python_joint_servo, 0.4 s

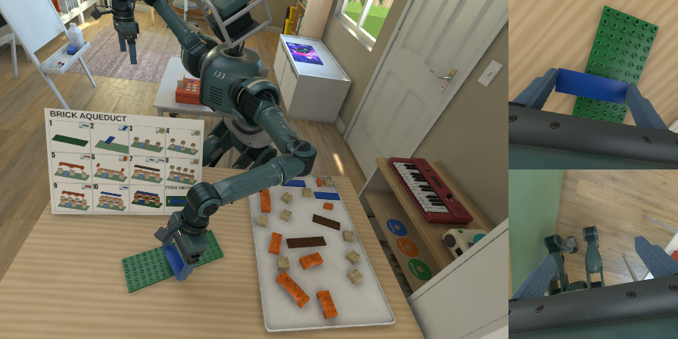R joints 149 47 -117 108 -49 97 -126, 359 -211 1074, 0 0 -100, 0 -100 0, 110. L joints 107 78 -109 80 -86 68 0, 505 537 857, 34 -1 -94, -2 -100 0, 95. Torso joints 267. Base. Camera 645 894 1526, -52 -54 -66, -80 57 17
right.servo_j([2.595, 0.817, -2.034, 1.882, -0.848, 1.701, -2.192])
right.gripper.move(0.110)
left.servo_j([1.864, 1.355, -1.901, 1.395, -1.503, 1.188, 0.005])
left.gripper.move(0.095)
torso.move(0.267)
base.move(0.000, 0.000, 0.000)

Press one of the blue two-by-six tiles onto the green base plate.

right.servo_j([2.596, 0.816, -2.033, 1.879, -0.846, 1.704, -2.193])
left.servo_j([1.810, 1.216, -1.908, 1.309, -1.443, 1.133, -0.034])
left.gripper.move(0.085)
torso.move(0.266)
